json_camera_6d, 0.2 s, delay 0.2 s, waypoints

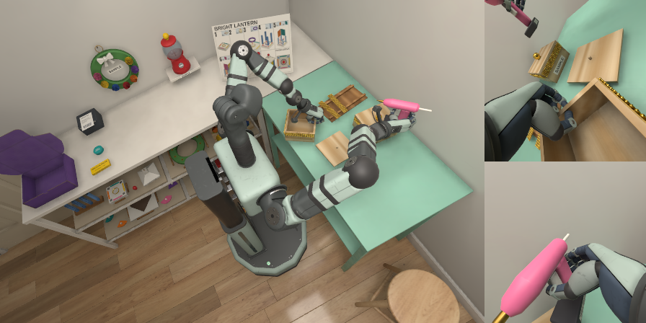R 612 -185 1039, 45 -64 62, 89 28 -36, 45, tips 12 9 105, 18 66 105, 3 66 106, -11 67 103. L 352 -183 1306, 20 47 86, -97 -1 23, 0, tips 14 -29 91, 16 -45 92, 6 -36 54, -8 -34 49. Base. Camera 1173, -20 -46 -86
{"right": {"position": [0.612, -0.185, 1.039], "rotation": [-0.053, -0.716, -0.697, 0.891, 0.282, -0.357], "gripper": 0.045, "thumb": [0.012, 0.009, 0.105], "index": [0.018, 0.066, 0.105], "middle": [0.003, 0.066, 0.106], "ring": [-0.011, 0.067, 0.103]}, "left": {"position": [0.352, -0.183, 1.306], "rotation": [-0.110, 0.885, -0.452, -0.974, -0.007, 0.225], "gripper": 0.000, "thumb": [0.014, -0.029, 0.091], "index": [0.016, -0.045, 0.092], "middle": [0.006, -0.036, 0.054], "ring": [-0.008, -0.034, 0.049]}, "base": [0.000, 0.000, 0.000]}

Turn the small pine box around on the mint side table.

{"right": {"position": [0.611, -0.184, 1.039], "rotation": [-0.050, -0.715, -0.697, 0.895, 0.277, -0.348], "gripper": 0.030, "thumb": [0.014, 0.019, 0.105], "index": [0.018, 0.060, 0.105], "middle": [0.004, 0.062, 0.104], "ring": [-0.012, 0.067, 0.102]}, "left": {"position": [0.352, -0.218, 1.325], "rotation": [0.457, 0.735, -0.501, -0.867, 0.493, -0.069], "gripper": 0.000, "thumb": [0.018, -0.052, 0.074], "index": [0.021, -0.023, 0.072], "middle": [0.006, -0.038, 0.053], "ring": [-0.008, -0.035, 0.047]}, "base": [0.000, 0.000, 0.000]}
